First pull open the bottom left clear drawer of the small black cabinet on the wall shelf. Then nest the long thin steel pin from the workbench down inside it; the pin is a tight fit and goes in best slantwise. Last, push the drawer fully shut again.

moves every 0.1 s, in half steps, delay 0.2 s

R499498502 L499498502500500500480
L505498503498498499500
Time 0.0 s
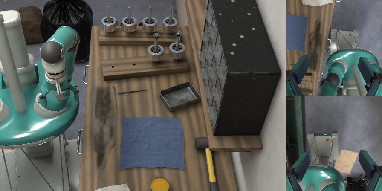C547 R343819451500600500403500475096e312766515 L432778501500600500403500475096e431758563

L516496509497496496500
L530496517495490493500
L546496524491486488500
L563494531486480483500
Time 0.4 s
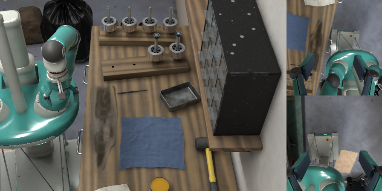C547 R343819451500600500403500475096e312766515 L437778504504600497405503470076e432757566

L575494538486476481500
L582494541485474478500
L587494542483474477500
L587494542483472477500
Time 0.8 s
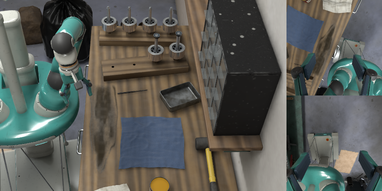C547 R343819451500600500403500475096e312766515 L453778511520597489413512453076e436756579

L586492543483472477500
L586492543483472477500
L587494542483472477500
L587494542484472475500
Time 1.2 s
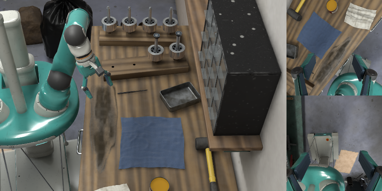C547 R343819451500600500403500475096e312766515 L472777521539591483427519434076e438756593

L586492543484472475500
L586492543483474477500
L586492543483474477500
L586494543483472477500
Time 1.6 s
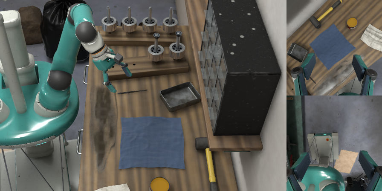C547 R343819451500600500403500475096e312766515 L489776528555582482443521420076e437757602

L587494542483472477500
L587492542483472477500
L586492543483472477500
L586492543483472477500
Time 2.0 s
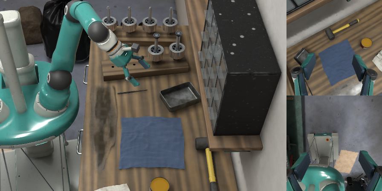C547 R343819451500600500403500475096e312766515 L507775538571569485464518408076e433757606

L587492544484472475500
L586494543484472475500
L584496542483472477500
L577494538486474481500
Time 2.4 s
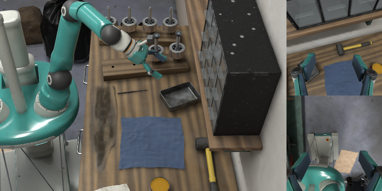C547 R343819451500600500403500475096e312766515 L526774547584554494486510402076e431756604

L567494533487478482500
L551496524490484485500
L534496517493490492500
L517496510496494495500
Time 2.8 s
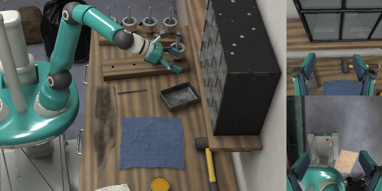C547 R343819451500600500403500475096e312766515 L540774554590543503503502400076e433755599

L507498504
hold
L500498500
hold
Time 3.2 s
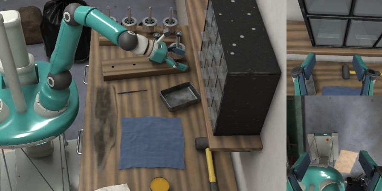C547 R343819451500600500403500475096e312766515 L542773555591541505505500400076e434755598

hold
hold
L499496502
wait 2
L502496501
L509496505
L520496509
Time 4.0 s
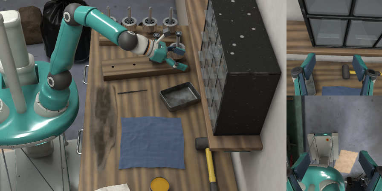C547 R343819451500600500403500475096e312766515 L542773556591541505505500400076e434755598

L537494516
L548492520
L547492519
L538492514
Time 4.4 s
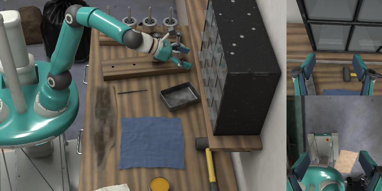C547 R343819451500600500403500475096e312766515 L550772558591541505505500400076e437756595

L527494508
L520496505
L511498501
L503498502
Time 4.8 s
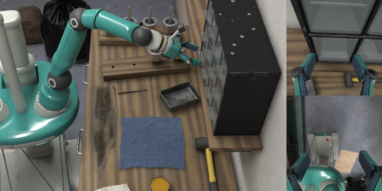C547 R343819451500600500403500475096e312766515 L556772560591541505505500400076e441757592

hold
L499498502500498500468
hold
hold
hold
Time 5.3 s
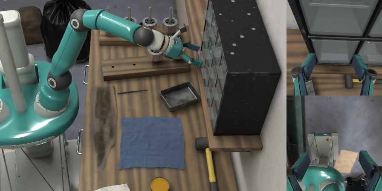C547 R343819451500600500403500475096e312766515 L557772560591541505506500400072e442757592

hold
hold
hold
hold
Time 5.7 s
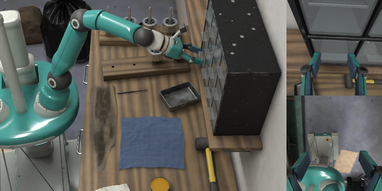C547 R343819451500600500403500475096e312766515 L557772560591541505506500400055e442757592

L490498501
L479498500
L463496500
L450496499
L439496498
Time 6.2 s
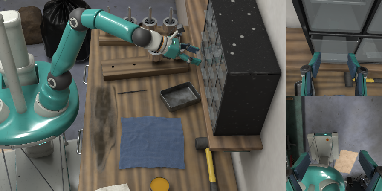C547 R343819451500600500403500475096e312766515 L553772560591541505506500400055e439756594

L435496498
L432496499
L432496499
L436496499
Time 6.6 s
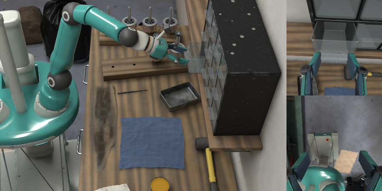C547 R343819451500600500403500475096e312766515 L539772559591541505506500400055e431755602

L444496498
L459496500
L472496501
L486496501
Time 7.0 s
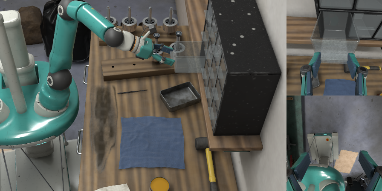C547 R343819451500600500403500475096e312766515 L527772559591541505506500400055e427756609

hold
hold
L499496502500500500514
hold
hold
